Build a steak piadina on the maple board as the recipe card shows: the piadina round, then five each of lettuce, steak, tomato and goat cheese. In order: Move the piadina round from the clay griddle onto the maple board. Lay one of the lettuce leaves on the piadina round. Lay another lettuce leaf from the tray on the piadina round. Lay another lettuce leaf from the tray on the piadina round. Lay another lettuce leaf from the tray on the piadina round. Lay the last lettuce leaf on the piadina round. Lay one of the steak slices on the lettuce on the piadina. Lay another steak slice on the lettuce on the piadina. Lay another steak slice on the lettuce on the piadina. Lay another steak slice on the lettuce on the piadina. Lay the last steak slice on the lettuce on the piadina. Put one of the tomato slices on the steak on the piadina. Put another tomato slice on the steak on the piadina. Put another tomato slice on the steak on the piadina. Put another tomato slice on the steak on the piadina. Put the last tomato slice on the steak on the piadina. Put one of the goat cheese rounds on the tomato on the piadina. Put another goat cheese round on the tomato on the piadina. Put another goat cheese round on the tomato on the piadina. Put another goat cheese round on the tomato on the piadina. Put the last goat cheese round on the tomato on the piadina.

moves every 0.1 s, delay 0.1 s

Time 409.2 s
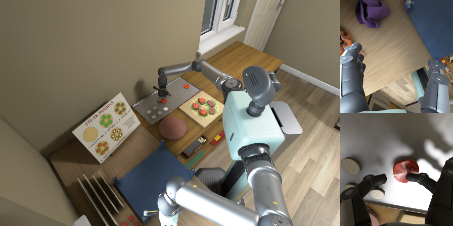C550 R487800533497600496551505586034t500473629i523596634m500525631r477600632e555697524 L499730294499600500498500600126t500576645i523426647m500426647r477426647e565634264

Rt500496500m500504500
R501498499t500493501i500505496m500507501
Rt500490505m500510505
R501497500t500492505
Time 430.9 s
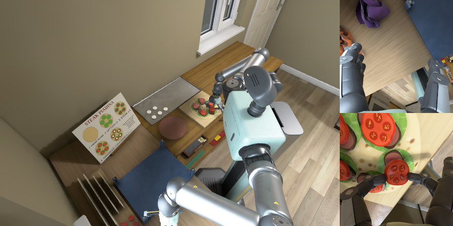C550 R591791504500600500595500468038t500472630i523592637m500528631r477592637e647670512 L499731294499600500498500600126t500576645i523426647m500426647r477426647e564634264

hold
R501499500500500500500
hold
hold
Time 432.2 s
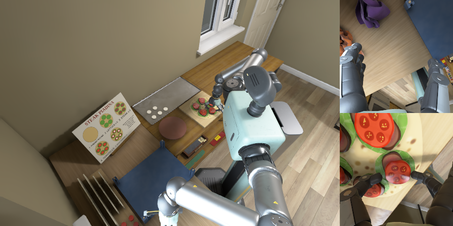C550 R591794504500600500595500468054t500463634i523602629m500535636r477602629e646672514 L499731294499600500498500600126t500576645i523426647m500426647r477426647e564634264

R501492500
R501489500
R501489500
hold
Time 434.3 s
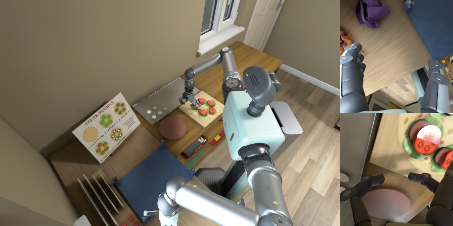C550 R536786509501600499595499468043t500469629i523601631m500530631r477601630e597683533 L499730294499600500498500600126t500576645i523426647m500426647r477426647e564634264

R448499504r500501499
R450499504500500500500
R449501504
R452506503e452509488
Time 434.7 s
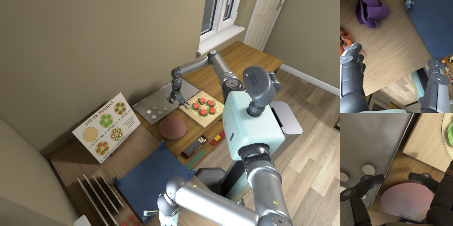C550 R513786511502600499595498469043t500469629i523601631m500530631r477603629e577689532 L499731294499600500498500600126t500576645i523426647m500426647r477426647e565634264

R462516502501500500500e459508487
R472524502
R486526502
R497522501
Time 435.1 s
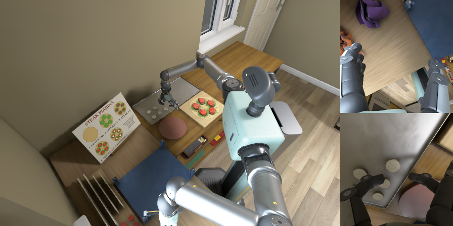C550 R495793513503600499595497469043t500469629i523601631m500530631r477603629e560693527 L499731294499600500498500600126t500576645i523426647m500426647r477426647e565634264

R502512500
R502503499
hold
hold
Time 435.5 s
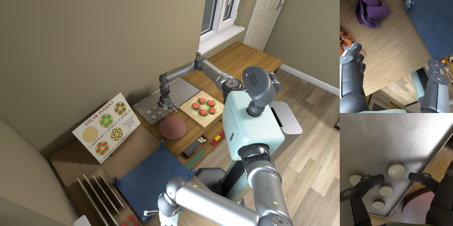C550 R494799513502600500595498469043t500469629i523601631m500530631r477603629e558695526 L499730294499600500498500600126t500576645i523426647m500426647r477426647e565634264

hold
hold
R501506499
R502512499
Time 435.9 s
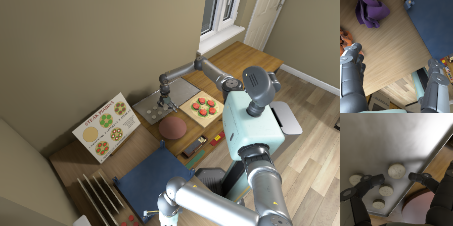C550 R494799513502600500595498469043t500469629i523601631m500530631r477603629e558695526 L499731294499600500498500600126t500576645i523426647m500426647r477426647e565634264

R502513499
R501510500
R501505500
hold
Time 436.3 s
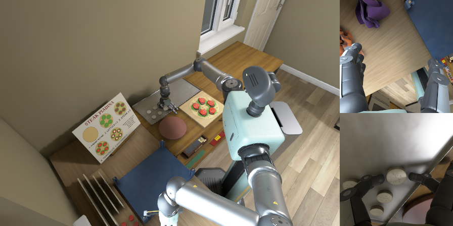C550 R494804513502600500595498468043t500469628i523601631m500530630r477603629e556697525 L499730294499600500498500600126t500576645i523426647m500426647r477426647e565634264

Rt500499501
hold
Rt500502501m500499501
Rt500506501m500495501
Rt500509501m500492501
Rt500510500m500489500
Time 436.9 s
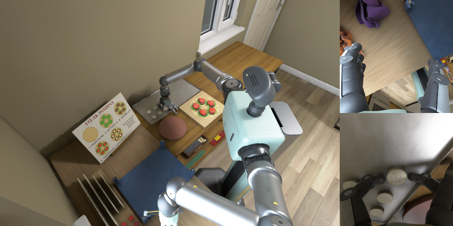C550 R494804513502600500595498468038t500472629i523601631m500528630r477603629e557697525 L499731294499600500498500600126t500576645i523426647m500426647r477426647e565634264

Rt500500499i500500499m500499500r500498502
Rt500499500i500499501m500499499r500496504
Rt500499500i500499501m500499499r500495505
Rr500497503
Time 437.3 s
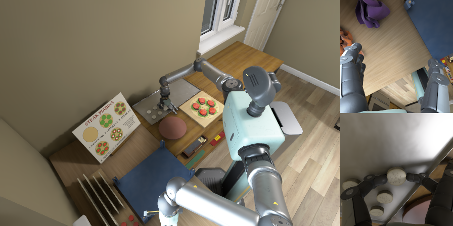C550 R494804513502600500595498469033t500474628i523599633m500525630r477601631e556697525 L499731294499600500498500600126t500576645i523426647m500426647r477426647e565634264

Ri500499500
hold
Ri500499501
R501499500i500497502
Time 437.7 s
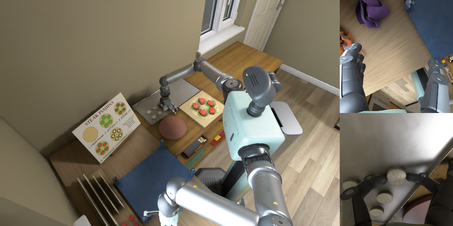C550 R494804513502600500595498469033t500475628i523598633m500525630r477598634e557697525 L499731294499600500498500600126t500576645i523426647m500426647r477426647e565634264

R502497500
R501494500i500498501
R501490500t500501500i500500501
R501484499
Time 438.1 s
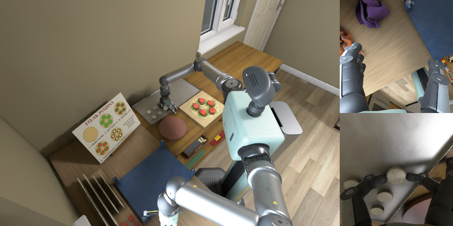C550 R494803513502600500595498469033t500474629i523595635m500525630r477597634e557697525 L499730294499600500498500600126t500576645i523426647m500426647r477426647e565634264

R502479499
R507472500500498499500i500499500
R514468500499496499500i500501499
R529472501499491499500i500501499
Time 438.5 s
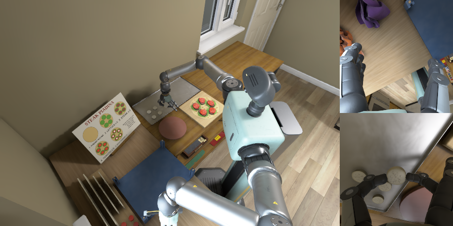C550 R496793513502600499596498471033t500474629i523594636m500525630r477597634e560694527 L499731294499600500498500600126t500576645i523426647m500426647r477426647e565634264

R542479502500487499500i500501500
R550488503500485499500i500499500
R553496503500483498500
R552500502500483498500
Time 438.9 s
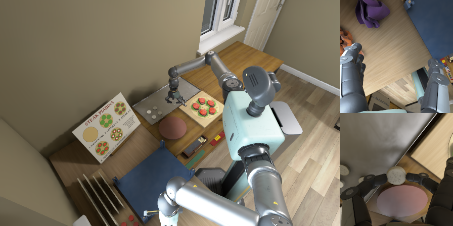C550 R514785514504600500599496490033t500474629i523595635m500525630r477597634e575689532 L499730294499600500498500600126t500576645i523426647m500426647r477426647e565634264

R552500502500483498500
R553500502500483498500
R553500502500483498500e544491499 Le497500501
R553501502500483498500
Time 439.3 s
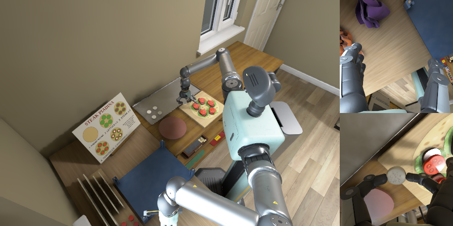C550 R537786515506600502598494517033t500474629i523594635m500525630r477597634e594684534 L499730294499600500498500600126t500576645i523426647m500426647r477426647e565634264

R549504501499485499500
R540510502500488499500
R529515501500491499500
R515516500500495499500
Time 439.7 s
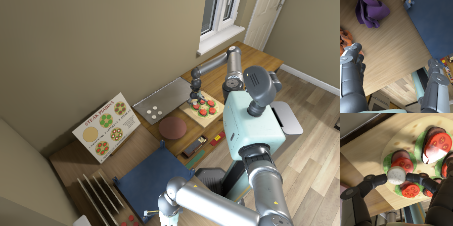C550 R557789516507600503593492537033t500474629i523595635m500525630r477597634e611679531 L500730294499600500498500600126t500576645i523426647m500426647r477426647e564634264

R506514500
R502508500
R502502500500500500500
hold
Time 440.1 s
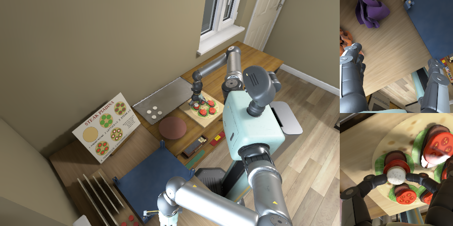C550 R559794516508600503591492540033t500474629i523595635m500525630r477597634e611679531 L499731294499600500498500600126t500576645i523426647m500426647r477426647e564634264

hold
hold
Rt500499500i500502499m500499500r500502498
R500500499t500497500i500506496m500503500r500504497
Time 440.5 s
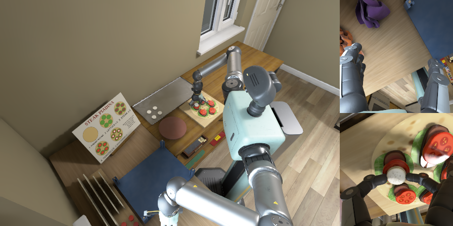C550 R559794516508600503591492540033t500474629i523595635m500525630r477597634e611679531 L499730294499600500498500600126t500576645i523426647m500426647r477426647e564634264

Rt500495500i500507495m500505500
Rt500495500i500505496m500505500
R501499500r500503497
Rm500501500
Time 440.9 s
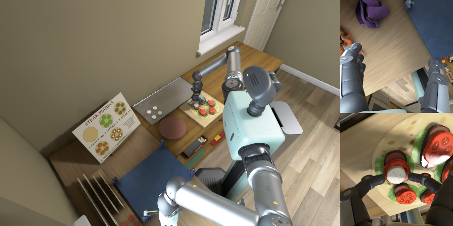C550 R559794516508600503591492540042t500470629i523602630m500529630r477601631e611679531 L499730294499600500498500600126t500576645i523426647m500426647r477426647e564634264

hold
hold
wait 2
R501497499
R501493499
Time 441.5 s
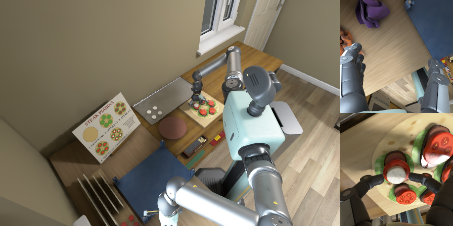C550 R559794516508600503591492540044t500468629i523602629m500530630r477602629e611679531 L499730294499600500498500600126t500576645i523426647m500426647r477426647e564634264

R501489500
R500486500
R494486498500498501500e502504499
R487487496500495501500e493506501
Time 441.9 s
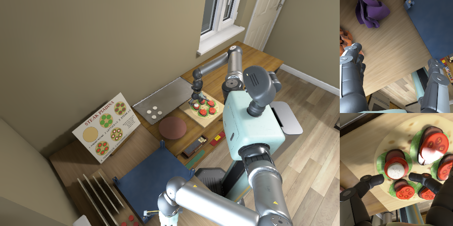C550 R559789516507600503591492540044t500468629i523602629m500530630r477602629e613678531 L499730294499600500498500600126t500576645i523426647m500426647r477426647e564634264

R474490495500491500500
R462494493500488500500
R454498491500486501500
R449499490499484501500
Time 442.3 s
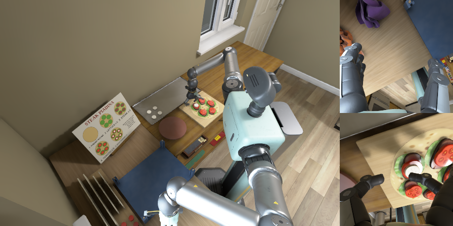C550 R545786514506600504584493553044t500468629i523602629m500530630r477602629e605681533 L499730294499600500498500600126t500576645i523426647m500426647r477426647e565635264

R448499489499483501500
R449499489500484501500
R449498489500484501500e452511495
R449498490499484501500e453506493
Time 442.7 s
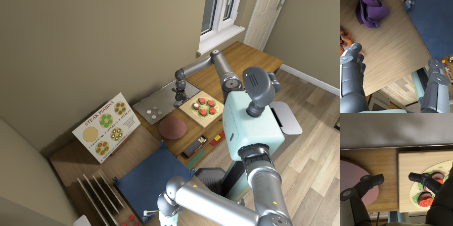C550 R522786509504600504568495573044t500468629i523602629m500530630r477602629e584687533 L499730294499600500498500600126t500576645i523426647m500426647r477426647e565635264

R449499490499484501500e453505489
R449499490500483501500e454508486
R449502489500483501500
R452506490499485501500
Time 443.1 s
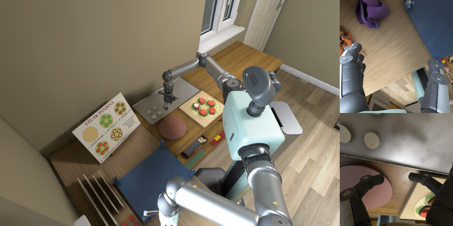C550 R499786505503600503548496588044t500468629i523602629m500530630r477602629e564690529 L499731294499600500498500600126t500576645i523426647m500426647r477426647e565634264

R461515492499488501500
R472525494500491501500
R485527497500495501500
R496522499
